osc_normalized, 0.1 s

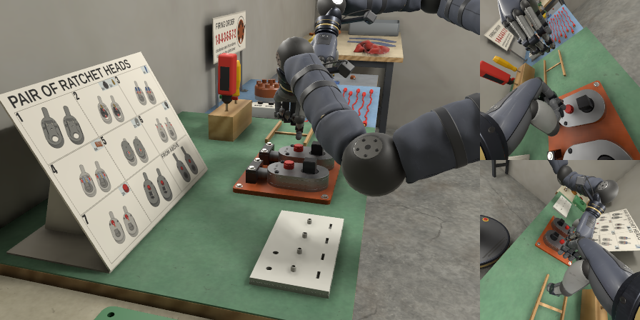R 498 -221 154, 0 0 -100, 4 100 0, 68, tips 15 5 124, 21 88 126, 4 88 125, -12 88 122, -27 91 109. L 535 -52 81, 0 0 -100, -19 98 0, 0, tips 21 -44 80, 17 -48 124, 6 -43 75, -10 -40 67, -22 -39 60. Base. Camera 366 967 422, 27 -89 -37, -96 -29 0

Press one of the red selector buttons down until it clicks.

[0.000, 0.000, 0.000, 0.000, 0.000, 0.000, -0.41, 0.000, 0.000, 0.000, 0.000, 0.000, 0.000, 0.000, 0.000, 0.000, 0.000, 0.000, 0.000, 0.000, 0.000, 0.000, 0.000, 0.000, 0.000, 0.000, 0.000, 0.000, 1.00, 0.000, 0.000, 0.000, 0.000, 0.000, 0.000, 0.000, 0.000, 0.000, 0.000, 0.000, 0.000, 0.000, 0.000, 0.000, 0.000, 0.000, 0.000]
